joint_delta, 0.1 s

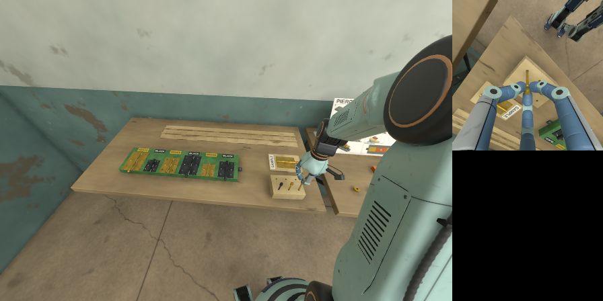R joints 28 16 117 6 41 -120, 359 -197 975, 0 0 -100, 5 100 0, 7, tips 0 -11 146, 9 6 146, -10 6 146. Torso joints 285. Base. Head -12 46. Camera 51 194 1538, 68 -14 -72, -20 -98 0

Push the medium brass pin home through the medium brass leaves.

R501488495498518501506t500520488i475485480m525486481 B500500500 E500500
